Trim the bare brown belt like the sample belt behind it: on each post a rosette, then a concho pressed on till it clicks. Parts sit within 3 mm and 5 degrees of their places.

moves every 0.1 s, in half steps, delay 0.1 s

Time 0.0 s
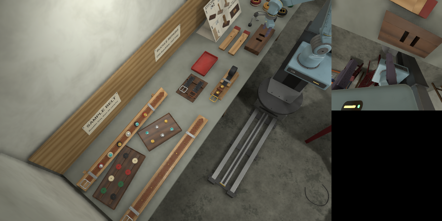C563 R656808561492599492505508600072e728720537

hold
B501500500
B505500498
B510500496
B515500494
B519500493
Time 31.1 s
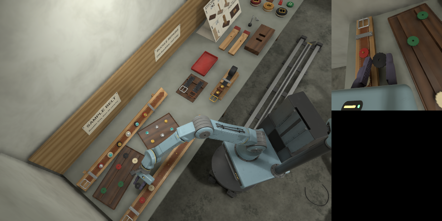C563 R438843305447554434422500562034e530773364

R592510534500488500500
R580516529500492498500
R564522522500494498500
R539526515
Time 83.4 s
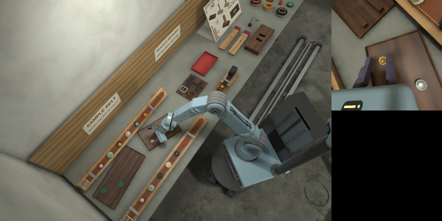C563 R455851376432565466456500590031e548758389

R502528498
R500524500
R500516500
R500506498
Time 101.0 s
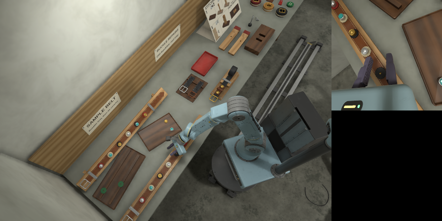C563 R484841358431567470460500592032e568741373

R509502610500512498500
R507506608500512498500
R509512604500510500500
R508526588502508500500
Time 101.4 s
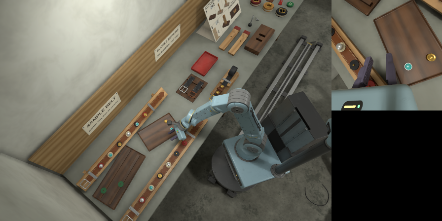C563 R486841382430567477469500595032e570741382

R504536566
R500534536500502500500
R501526518
R500514504
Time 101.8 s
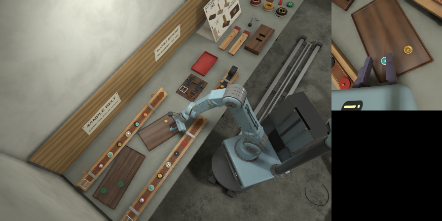C563 R487848397429568479472500596032e566745390

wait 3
R500500500
hold
hold
R502508498
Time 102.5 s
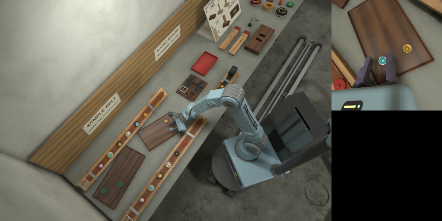C563 R487850397429567480472500596032e565746391

R502516494e492506507
R502524494
R502528498
R500522500
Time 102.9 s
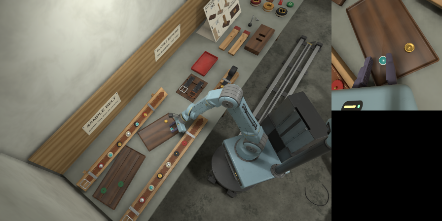C563 R487853397429567480472500596032e563748392

R500514500
R500506500
hold
hold
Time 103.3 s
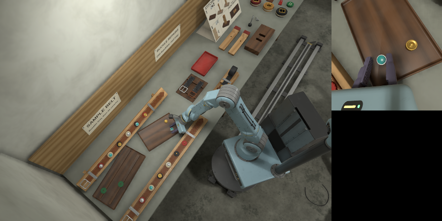C563 R488856397429567480472500596032e561750393

R500500500500500500468
hold
hold
hold
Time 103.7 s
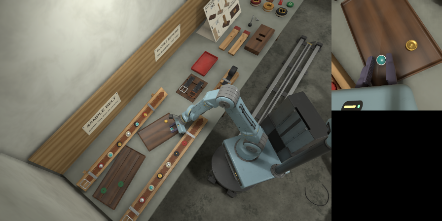C563 R487856397429567480472500596023e561750393

hold
hold
hold
hold
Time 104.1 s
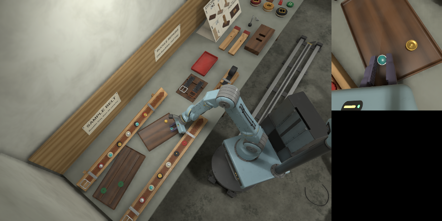C563 R487856397429567480472500596021e561750393

R500488500
R502470496500498500500
R503450486500496500500
R504438470500494500500
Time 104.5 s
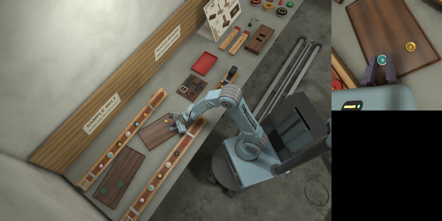C563 R488852396429567479471500596021e563748392

R508446441500490500500
R512466415500490500500
R514486403500490500500
R515496399500488500500
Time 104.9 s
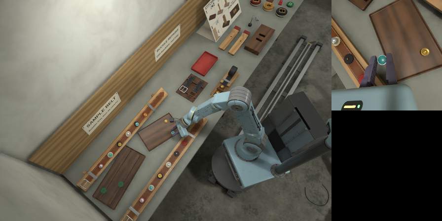C563 R490842381431567474465500594021e571741384

R515504401500490500500
R514510403500492500500
R511518419500492500500
R508524441e479508481
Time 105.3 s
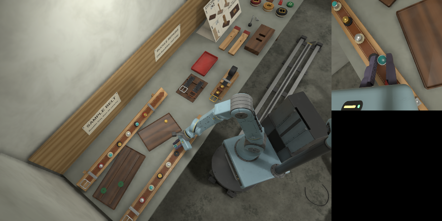C563 R493843360433567470458500591021e572739374

R506526468e477510491
R503522484e480510493
R500512494e490506497
Re496502498
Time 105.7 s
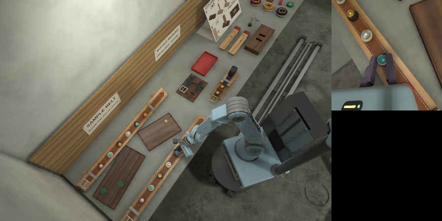C563 R494848353433568469457500590021e567741371

hold
hold
hold
R500504500
R500506500
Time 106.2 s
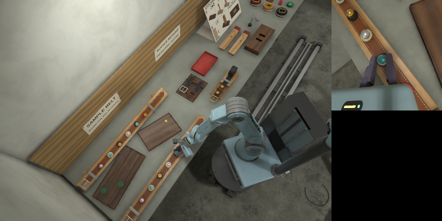C563 R494848353433567469457500590021e567741370

R500506500
R500506500
R500508500
R500508500
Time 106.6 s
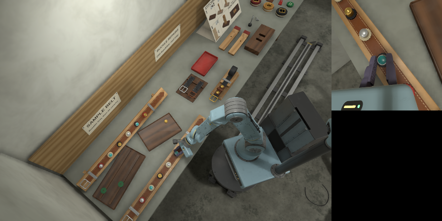C563 R494850353433567469457500590021e565742370

R500506500
hold
hold
R500502500500500498511
hold
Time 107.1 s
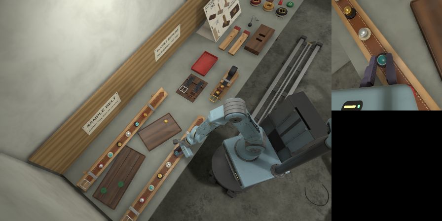C563 R494851353433567469457500590021e564742370

hold
hold
R500496500
R500488502
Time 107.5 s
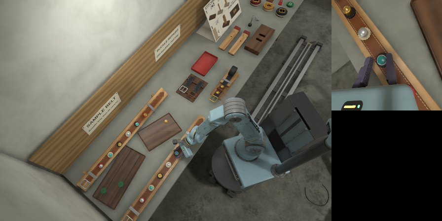C563 R494851353434568469457500590032e564742370

R500482500
R503482492
R507488485
R509496483
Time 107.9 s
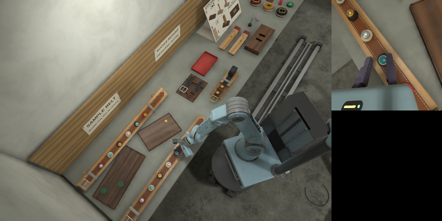C563 R494848353434568469457500590032e567741370

R507502485
R503506492
R500506498
hold
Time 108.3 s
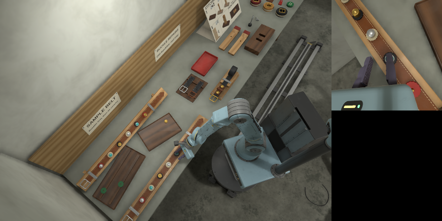C563 R496848350434568469457500590032e568740368

hold
R500512500
R500520500
R500524500
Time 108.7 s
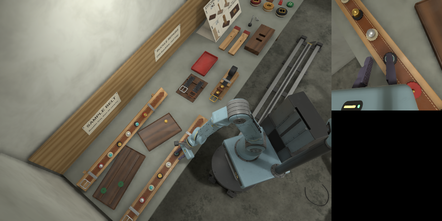C563 R496848350433567468457500590032e567741368

R498524500
R498524500
hold
hold
R498510502
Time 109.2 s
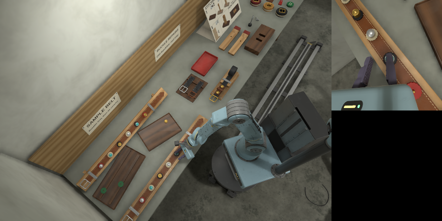C563 R496848350432566468457500590032e567741368

R497494508
R488472535502504498500
R480456563500508500500
R478466586500512498500
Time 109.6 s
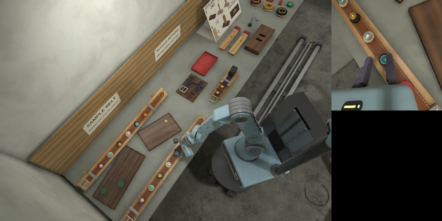C563 R494844355432567470459500591032e570740369

R473484600500514500500e505502548
R469496606500512500500
R471500606500512500500
R471500606500514500500
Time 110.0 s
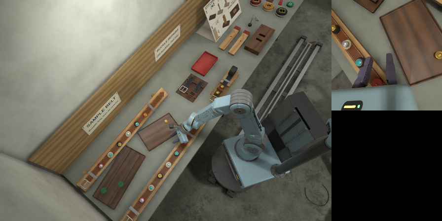C563 R488841377430568476468500595032e572740379

R471500604500514500500
R471504606500512500500
R473510604500510500500e484526553
R478524584500508500500e479530549
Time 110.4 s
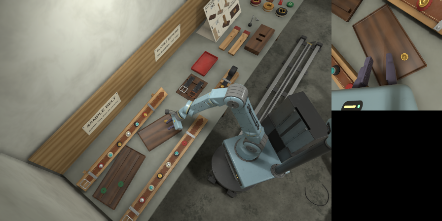C563 R481842400428568483477500597032e569744389

R482536561500506500500
R488534535
R495526516
R500514504
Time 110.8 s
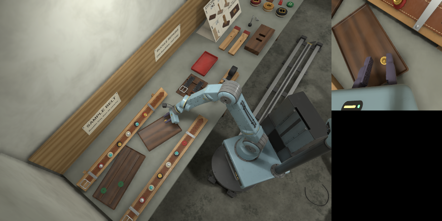C563 R478849412428568485480501598032e564750398

hold
hold
R500500500
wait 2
R500508496
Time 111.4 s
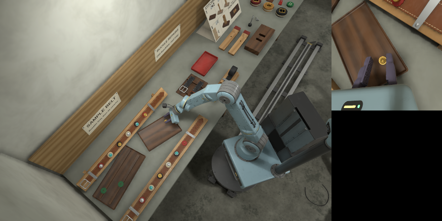C563 R478850412428568485480500598032e563751399

R502516494
R502526496
R500528498
R500522498
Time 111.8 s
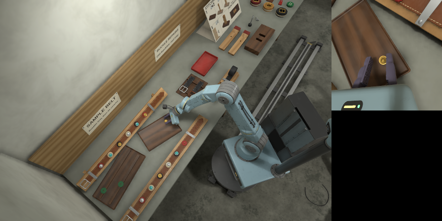C563 R478853411428568485480500598032e561752400

R500514500
R500508500
hold
hold
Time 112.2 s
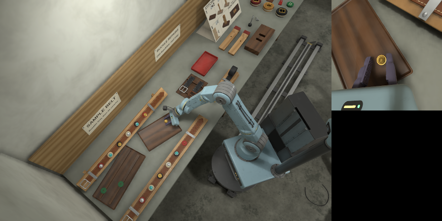C563 R478857411428568485480500598032e558754400

R500500500500500500468
hold
hold
hold
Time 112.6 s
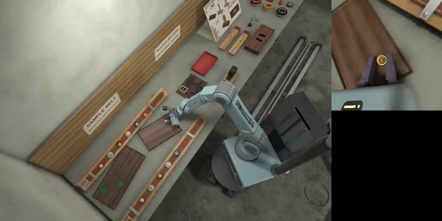C563 R478857411428568485480500598022e558754400

hold
hold
hold
hold
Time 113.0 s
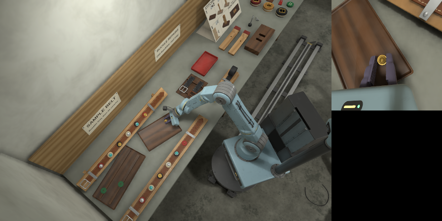C563 R478857411428568485480500598021e558754400

R500484500502498500500
R502466498502494500500
R511444483500486500500
R522434466498478500500
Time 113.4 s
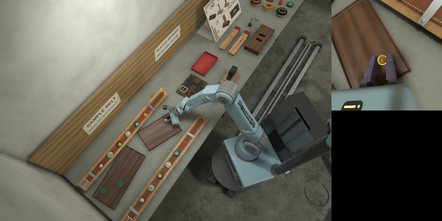C563 R479851411429568483477500597021e561752400

R540448439500472500500
R555472418500468500500
R560488406500464500500e537474480
R564498406500464500500
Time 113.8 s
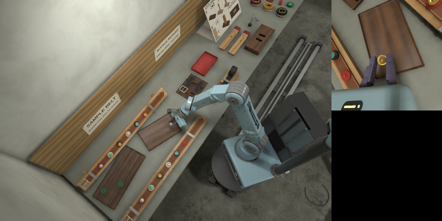C563 R488842396434568468456500590021e570745394

R564506408500466500500
R560510408500468498500
R551518422498476498500
R540528439498484500500
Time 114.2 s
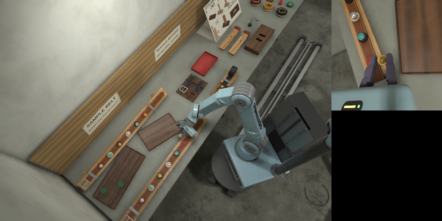C563 R502843376444568453436500577021e576741390

R526530464500492500500
R513524481
R504514494
hold
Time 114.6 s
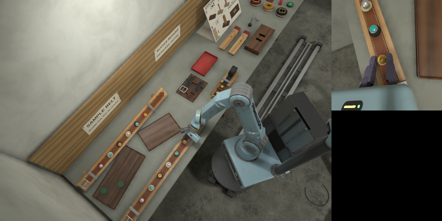C563 R506848369446568450432500573021e574741389

R500500500
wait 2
R500504500
R500508500
R500508500
